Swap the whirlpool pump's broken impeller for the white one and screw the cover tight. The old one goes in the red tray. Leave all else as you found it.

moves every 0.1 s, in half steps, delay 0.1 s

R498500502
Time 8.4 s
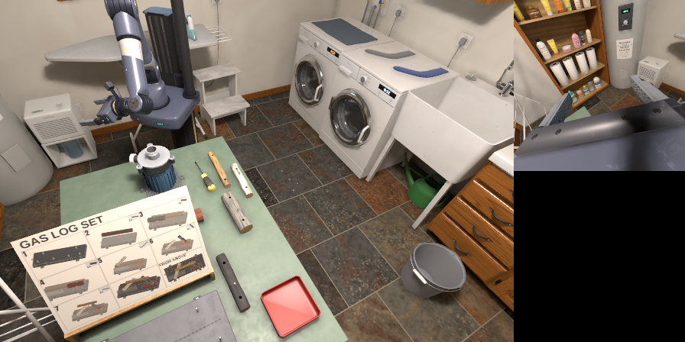C547 R344662475405527512509488599110e386583522

R512494497491500493500
R533486488476500481500
R554476482460502468500
R570470476451506459500
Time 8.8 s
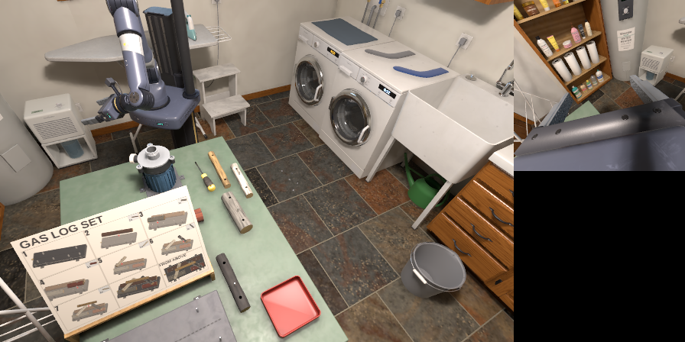C547 R349661474408537508509499600110e386581525

R582464475446510452500
R586462478446512448500
R593460481447516444500
R597460485451520441500
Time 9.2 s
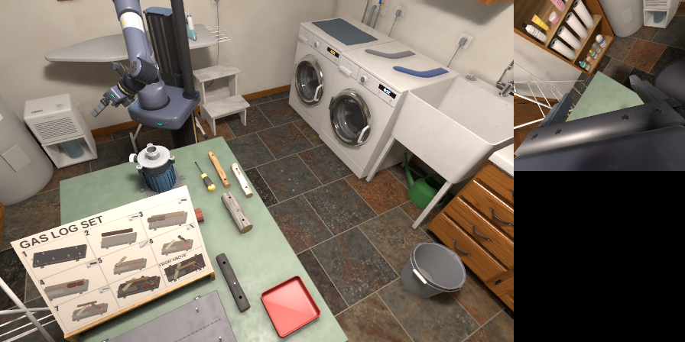C547 R367653468427568493522533592110e383575541

R601458489455524439500
R600456493461526436500
R602456498466530433500
R601454503470530433500
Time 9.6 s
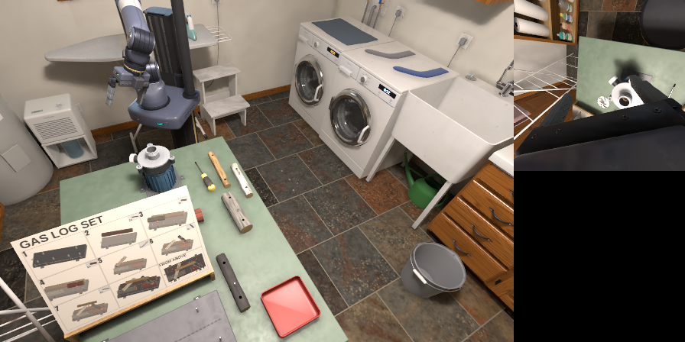C547 R389644466462590478556542572110e379573553

R600454509476530432500
R596454513482530432500
R586458512487526439500
R570466512492522451500
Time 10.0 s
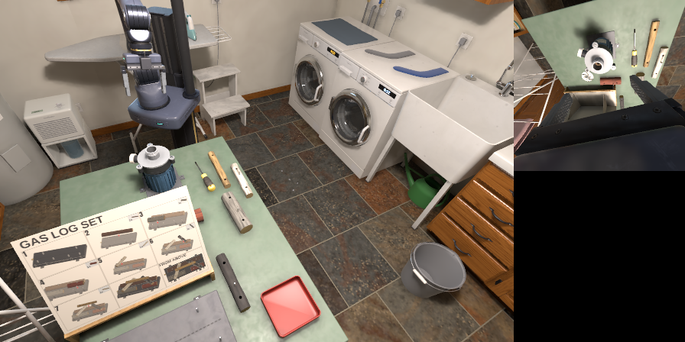C547 R411634468502594466585516550110e375572563

R543478509496514466500
R517490504
R502498502500502496500
hold
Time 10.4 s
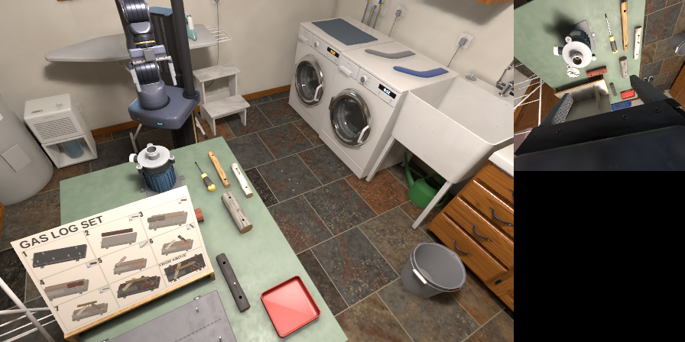C547 R419630470517591463591500542110e373572567

R498500500
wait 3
R496500500
hold
hold
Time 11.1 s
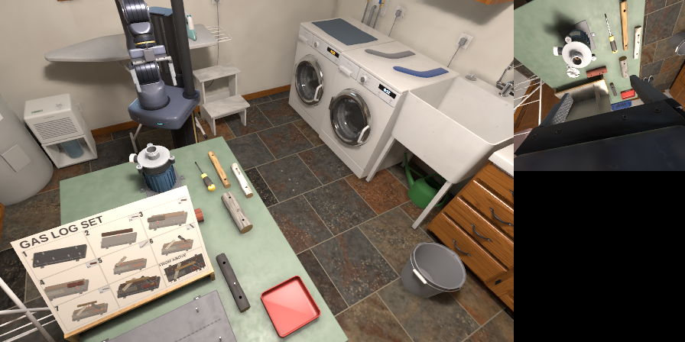C547 R419630470517591463591500542110e373572567

hold
R498494502
R498480502e500482500
R498462500e500464500
R498452500e500456500
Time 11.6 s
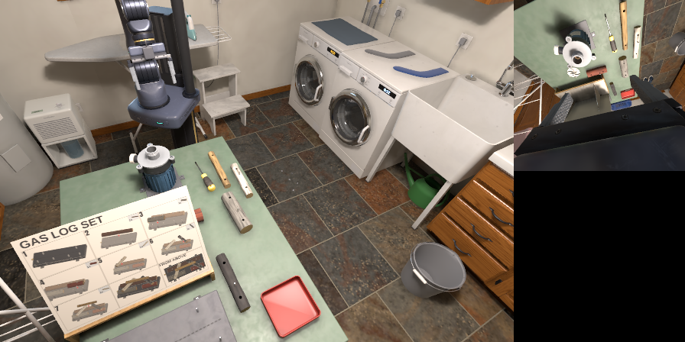C547 R419627470517591463591500542110e373571568

R498450500e500458500
R498452500e500458500
R498462500e500458500
R498480500e500466498
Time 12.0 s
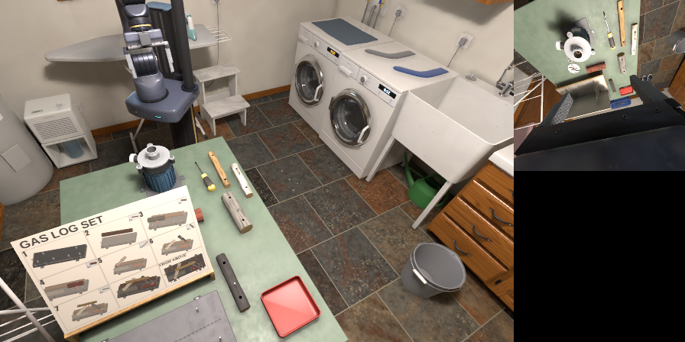C547 R419617470517591463591500542110e373562568

hold
hold
hold
hold
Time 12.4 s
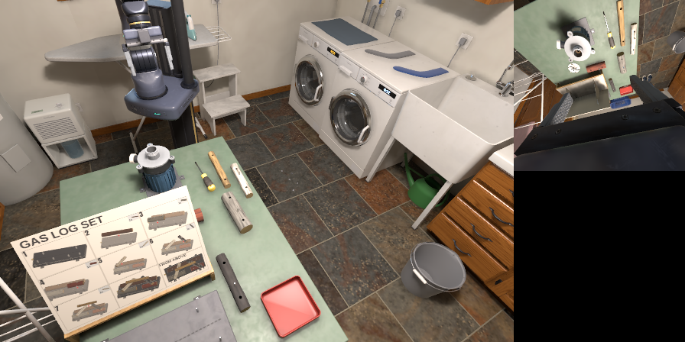C547 R419616470517591463591500542110e373557567

hold
R528498517499478506470
R562498533495452513500
R586500549494434517500
R599500559492422519500
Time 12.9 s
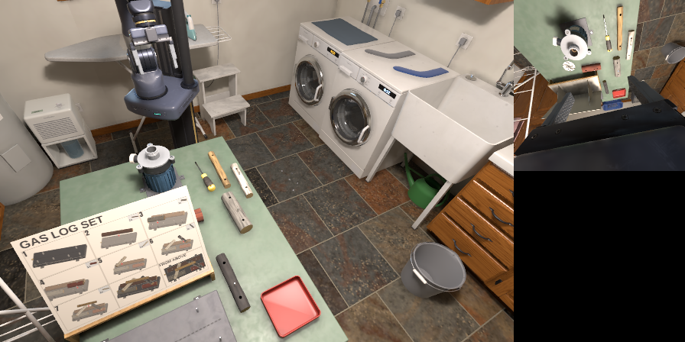C547 R425615473519592465582505557099e373558567

R607500570490414519500
R606500581490410517500
R601498589488410515500
R593498596485410514500
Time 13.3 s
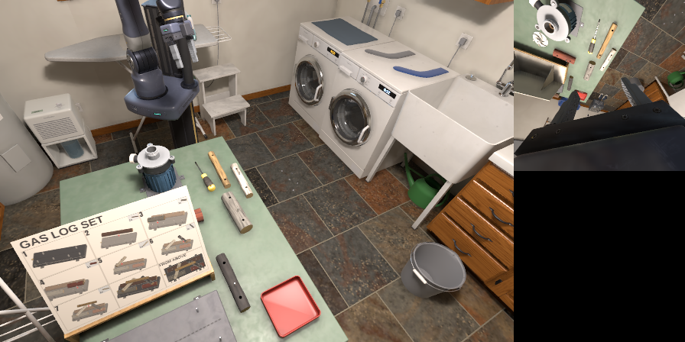C547 R447616488525593472532519593080e374557564

R586500599485412512500
R575500596487418510500
R560498586489430507500
R544498569490446503500
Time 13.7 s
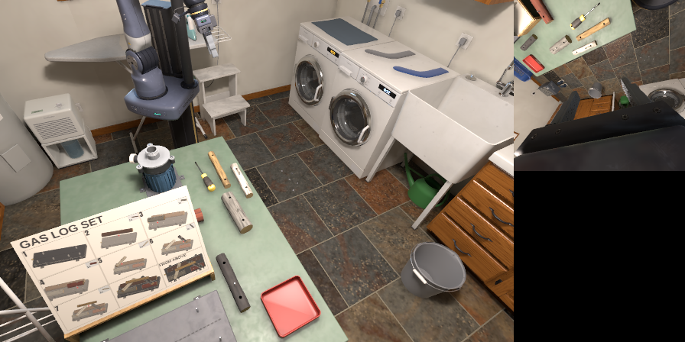C547 R467616508531593480467530590080e376557563

R523500540494470501500
R506500513498490500500
hold
hold
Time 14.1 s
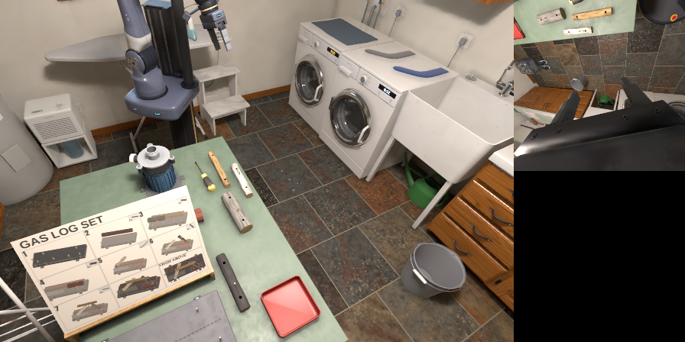C547 R473615518533593484445533577080e376557562

hold
B494503501
B484507502
B473512503
B463516505
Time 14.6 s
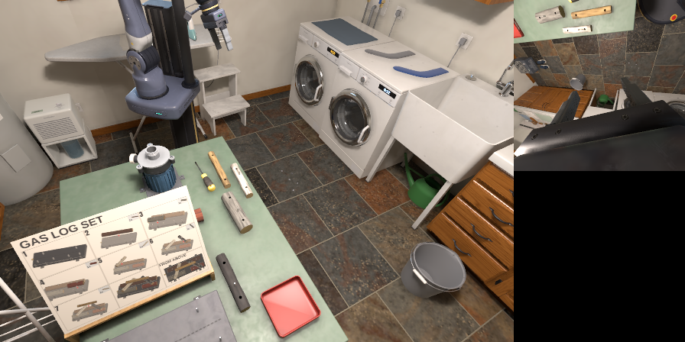C547 R475615520534593484445533577080e379557565

B455519506
B448522507
B443525507
B440526507
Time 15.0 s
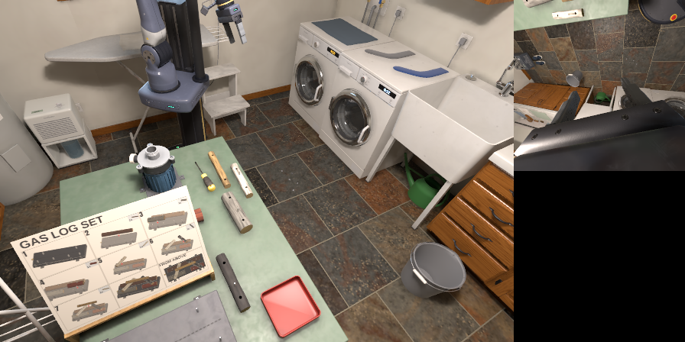C547 R488615538534593485444533576080e391557581

B440526508
B444524508
B448522507
B455519505
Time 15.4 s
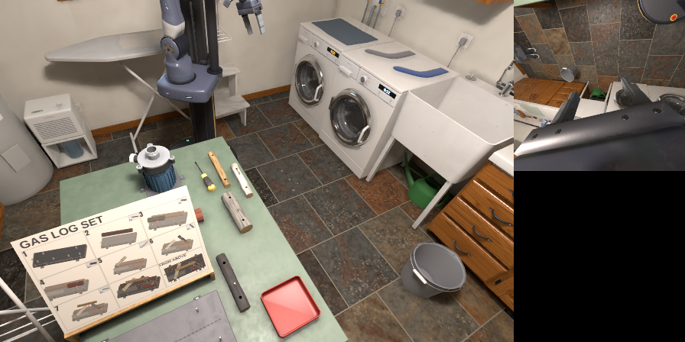C547 R507615563534593485442533574080e408557603

B463516505
B473512504
B485507502
B495504500
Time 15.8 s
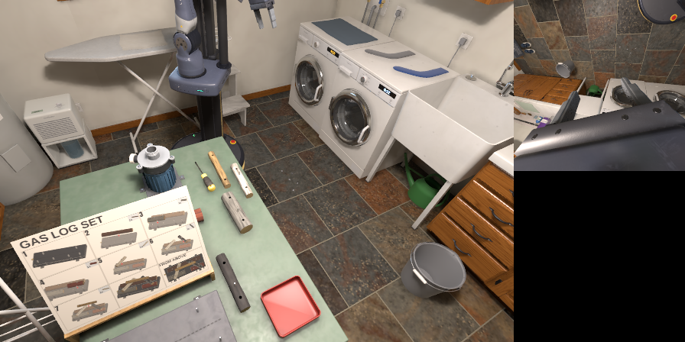C547 R518615579534593486441533573080e419557618

B499507500
B498516499
B496527498
B495537498
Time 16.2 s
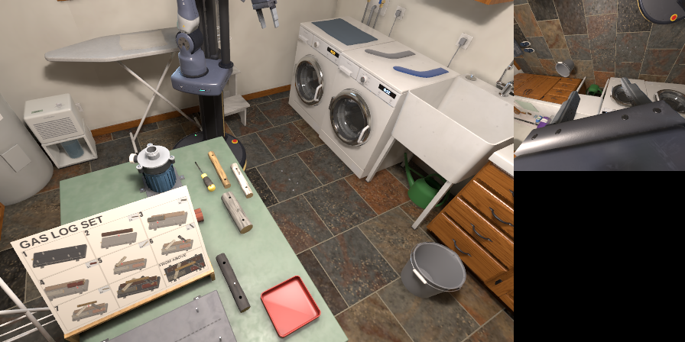C547 R521615580535593486441533574080e423557619

R502500500 B494546498
B494552497
B493558496
B492563496
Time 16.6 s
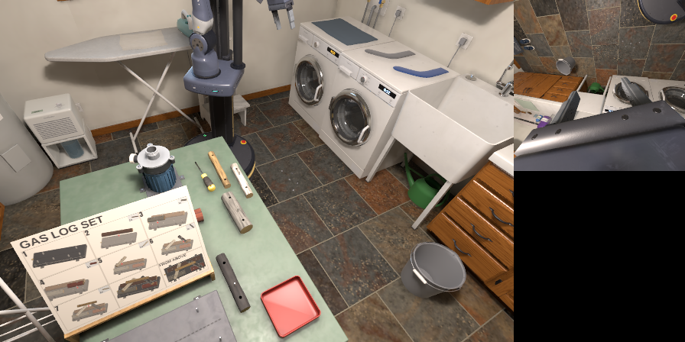C547 R540615578535593486442533574080e442557617

B491566497
B491568497
B491568496
B492566496
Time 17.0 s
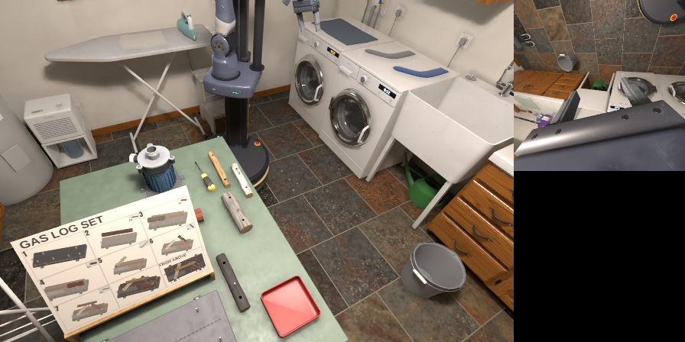C547 R568615574534593485442533575080e470557615

B492563497
B493557497
B493551497
B494545497
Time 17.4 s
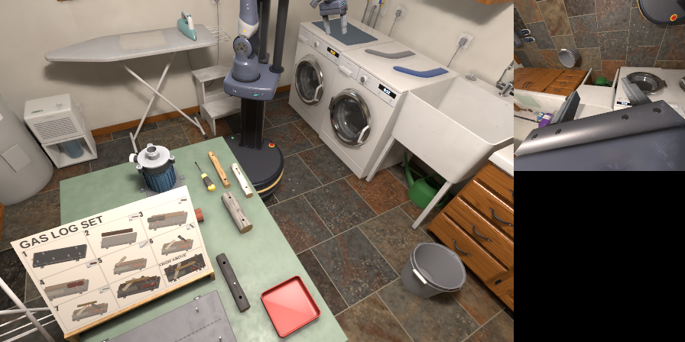C547 R595616571534593485443533575080e497557612

B495536498
B497527499
B498516499
B499508498
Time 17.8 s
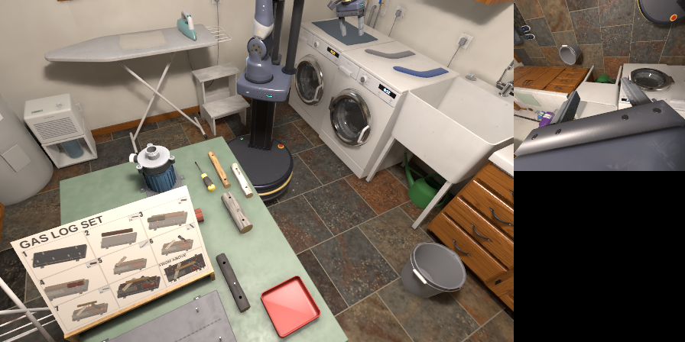C547 R611616569534593485443533576080e513557611

B502507494
R507502505500500500500 B504511489
B507517481
B511523473
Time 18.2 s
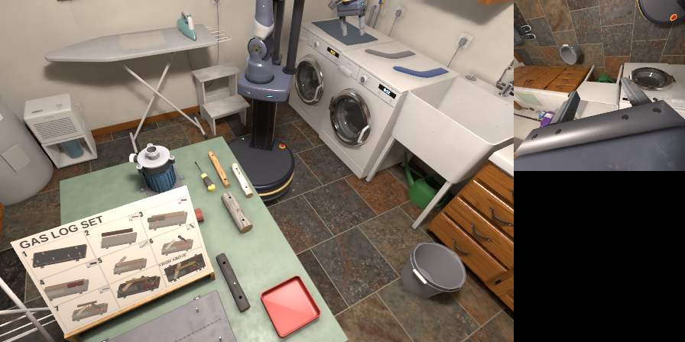C547 R610614566535593485445533576080e516557610

B513528468
B512531467
B512534461
B517538452
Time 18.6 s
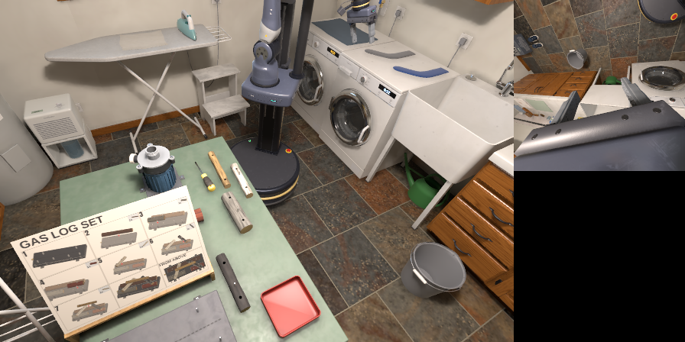C547 R620617551531593481451533581080e527558600

B523542444
B531547434
B532551432
B528557432
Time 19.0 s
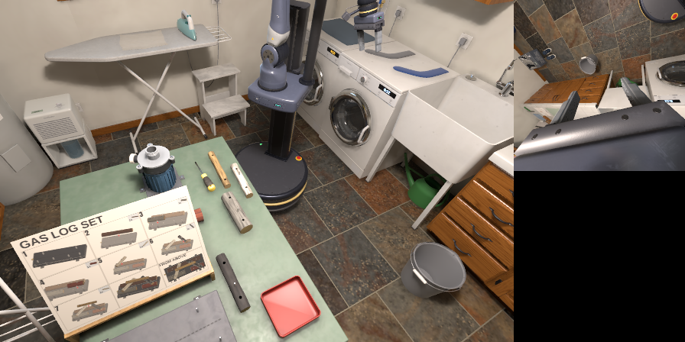C547 R621616521529593477465533588080e539558586

B525560429
B527560426
B530560425
B533563420
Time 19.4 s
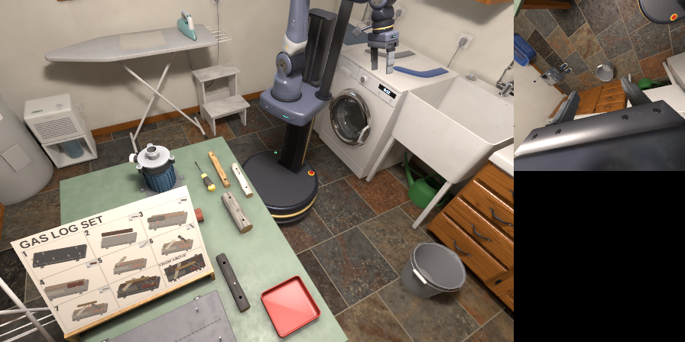C547 R616616483523593471485533593080e548557566

B534564420
B533564421
B533565421
B533566419
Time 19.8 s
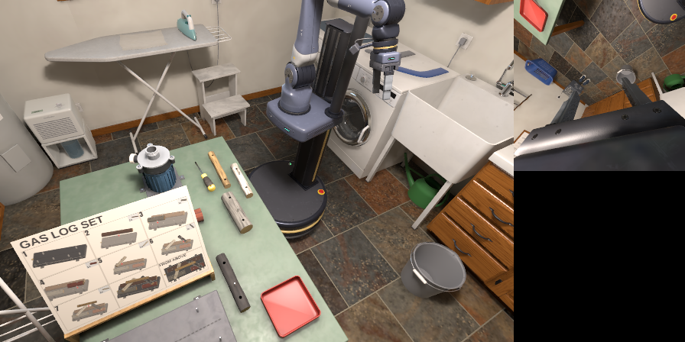C547 R601615442516593466508533594080e556557539

B533564421
B532562423
B530560426
B528558430
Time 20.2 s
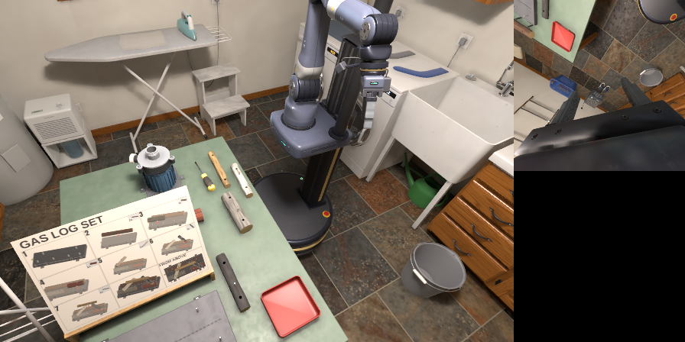C547 R578615407507593463530533590080e557557511

B527555433
B525550439
B523547443
B520543448
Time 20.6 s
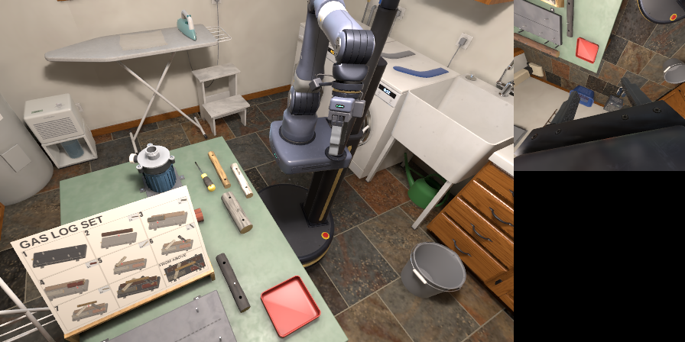C547 R552615381500593463547533582080e552557487

B517538454
B515533460
B513528465
B510522473
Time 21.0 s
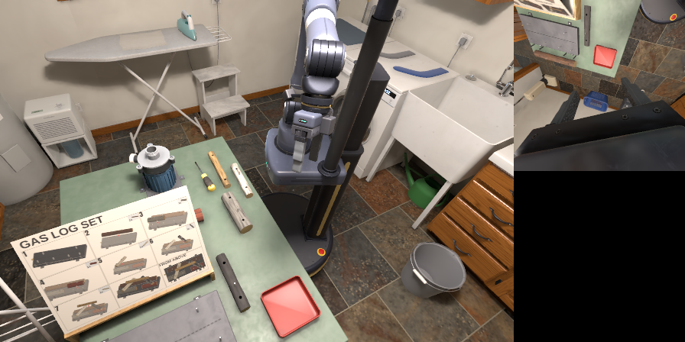C547 R531615366494593463558533574080e546557471

B508517479
B505512486
B502506493
hold
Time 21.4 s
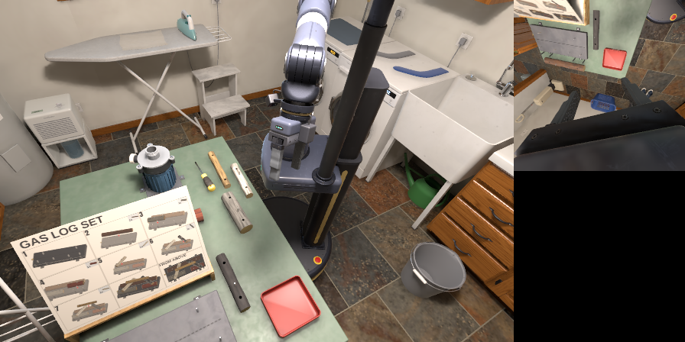C547 R520615360492593464563533570080e543557465

hold
hold
R498500500
hold
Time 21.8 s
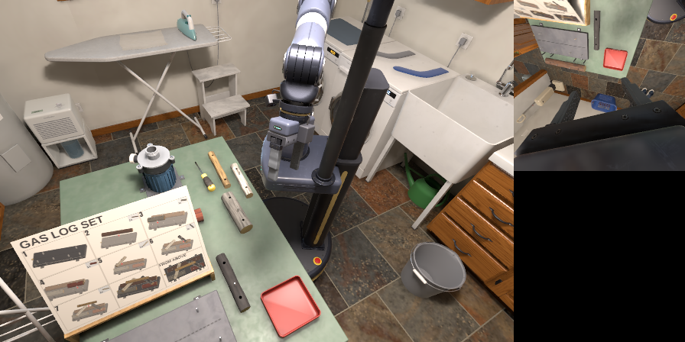C547 R520615360492593464564533570080e543557464

hold
R482520518504502500480
R462542537508504499500
R447560550510506499500
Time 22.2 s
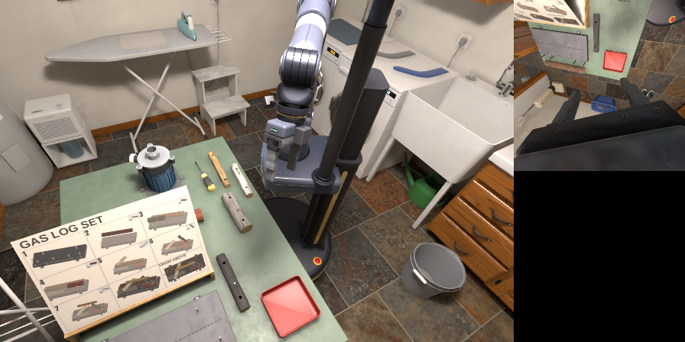C547 R517619362492594466564531570073e543557464

R438570559512508501500
R433580568512508501500
R432582572514508500500
R432582576514510500500
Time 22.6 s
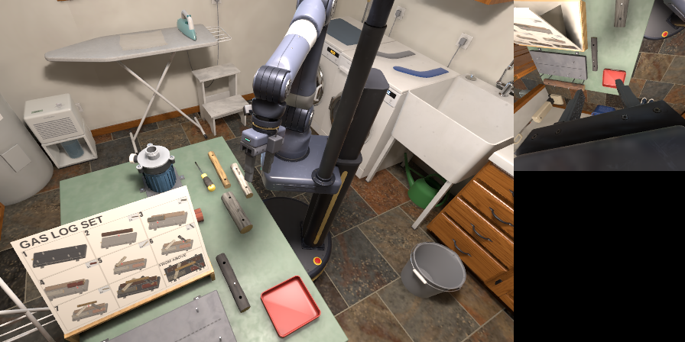C547 R504634375491596474568525569060e543557465

R432582576514510502500
R436582578514508502500
R439582579516508502500
R439582581516510502500
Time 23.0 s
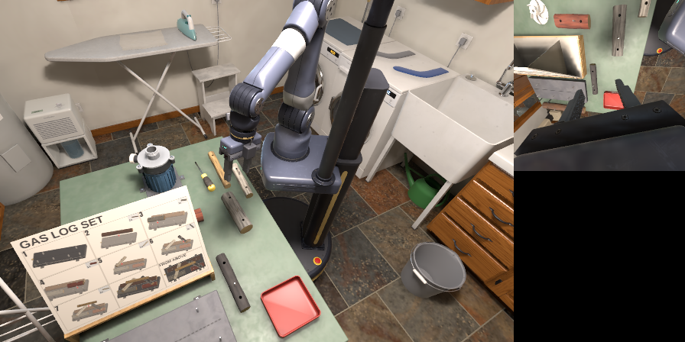C547 R490652391489598485572518567060e541557462

R441582583514510502500
R443582585514508502500
R445582585514508502500
R447582584514510502500
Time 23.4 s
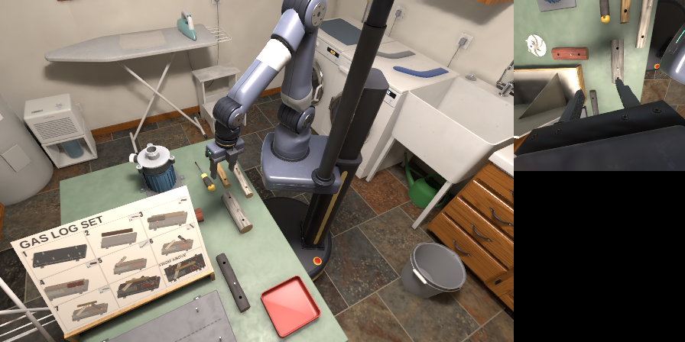C547 R478670409488599496576512563060e534558456

R450584588517510504500
R454586588517508504500
R457584585517508504500
R460586589517510504500
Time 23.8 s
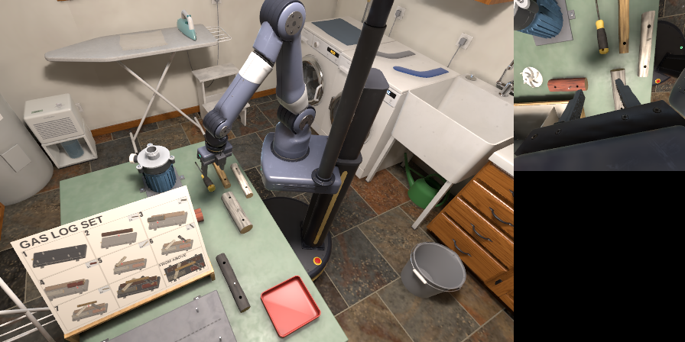C547 R467689427486599508580506559060e519562450

R462584587515510504500
R463586585515510504500
R469580578515508504500
R475568567513506505500
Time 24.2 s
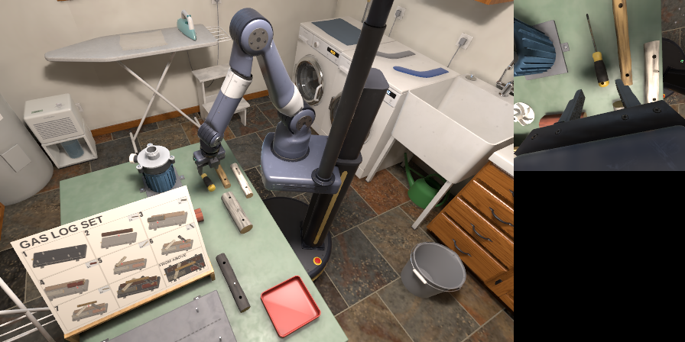C547 R459707445486597520584501553060e499571446

R482554552511506505500
R489530529506504503500
R495510511
hold
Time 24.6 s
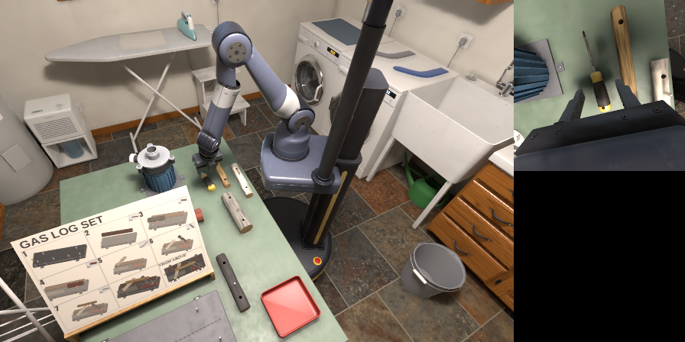C547 R456717454485595526586500551060e487580446

hold
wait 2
R502498500
hold
hold
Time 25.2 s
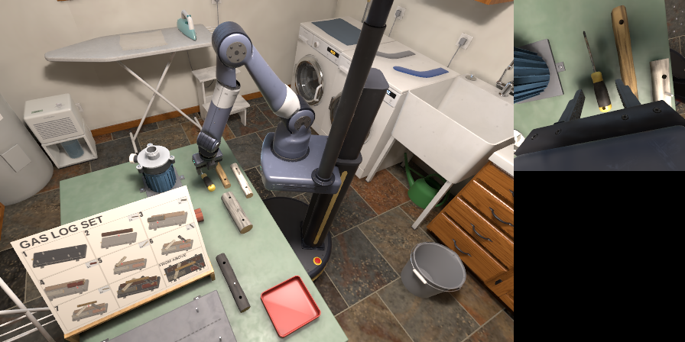C547 R456717454484595526586500551060e487580446

hold
R503512492500500500492
R508526483
R511536475
R513540472
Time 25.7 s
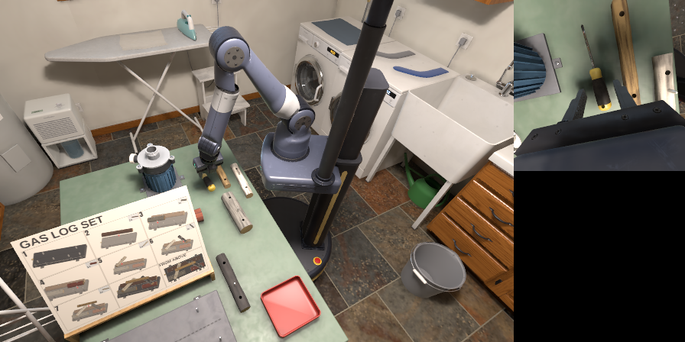C547 R457720452484595526586500551052e485582444

R511542477
R506536485
R503532494
R504528498
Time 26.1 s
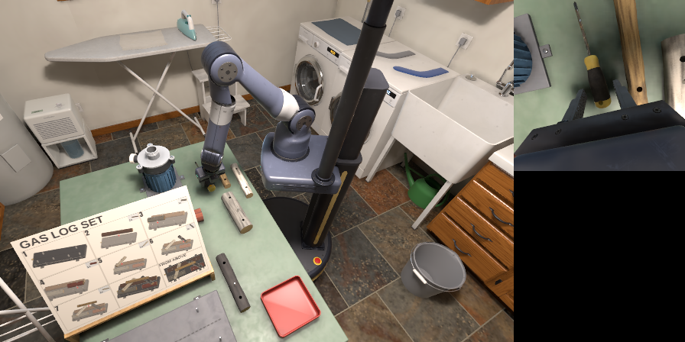C547 R459729447484595527586500551052e480589437

R502522500
R500516502
hold
hold
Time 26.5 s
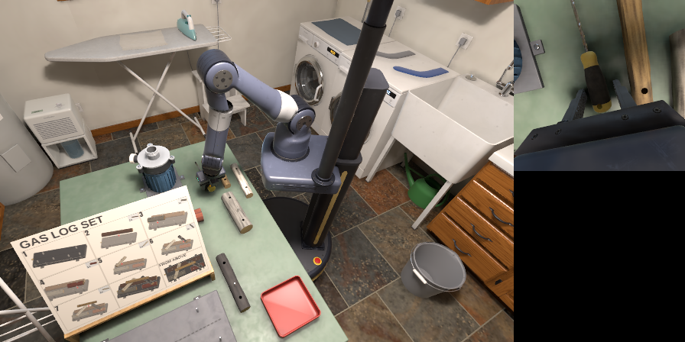C547 R459734447484595526586500551052e477594435

hold
R502500502500498500460
R502500502500498500460
R502500502500500500460
R500498500500502500460
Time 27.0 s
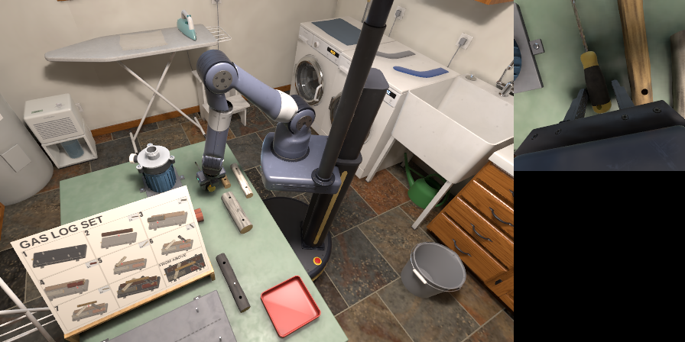C547 R459734447484595526586500551044e476594435

R500498500500500500466
hold
hold
hold
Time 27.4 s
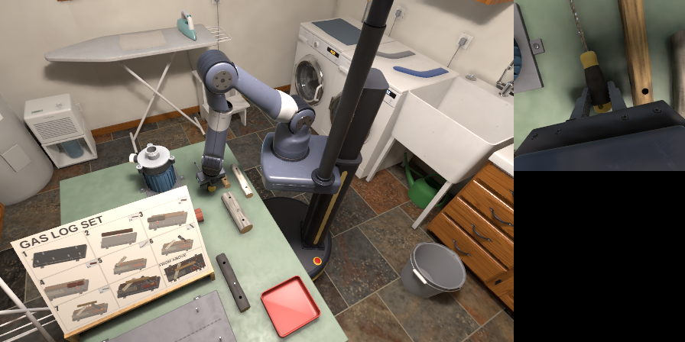C547 R459734447484595526586500551033e476594435

R500484500496502498500
R498468498489504495500
R496458498483506492500
R496454498479506488500
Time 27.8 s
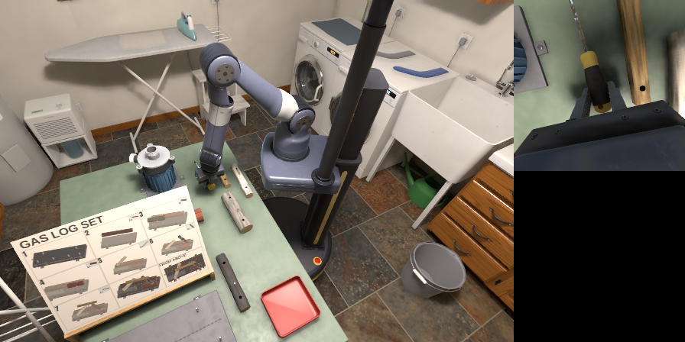C547 R458729446487597522587500550033e478591438

R494452499477506489500
R490450499474506487500
R488444501468508484500
R486438504462510482500
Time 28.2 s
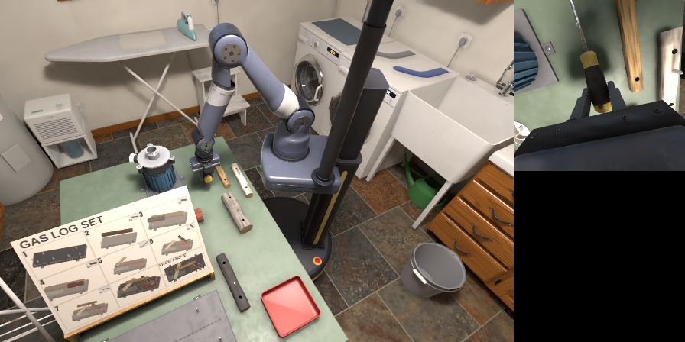C547 R457719446498600504589500545033e483582449

R483430508454510481500
R481428514449512480500
R476428523445512480500
R475436529446512482500
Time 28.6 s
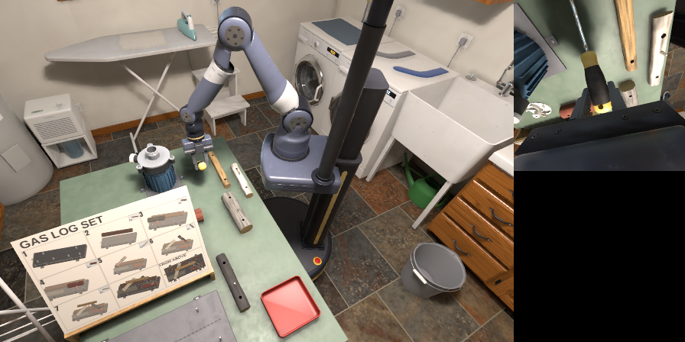C547 R453704448511595469593501536033e488576464

R478444537446512482500
R481452544446512482500
R482460552446514484500
R484470556446514486500
